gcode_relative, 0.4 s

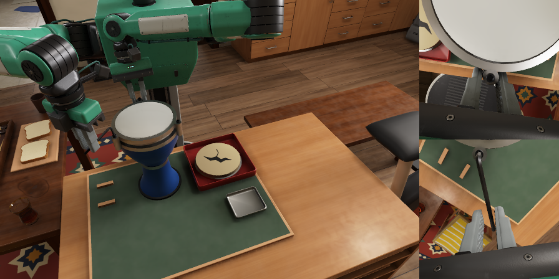R 592 -166 318, -1 1 -100, 62 78 0, 15. L 383 -52 269, 33 4 -94, 9 -100 -1, 18. Base. Camera 1113 7 753, -72 14 -68, 23 97 -4

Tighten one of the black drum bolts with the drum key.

T1 G91 G1 X1.6 Y-0.7 Z0.1 A-0.2 B0.0 C0.1 S0.3
T2 G91 G1 X0.0 Y0.0 Z0.0 A0.0 B0.0 C0.0 S0.0
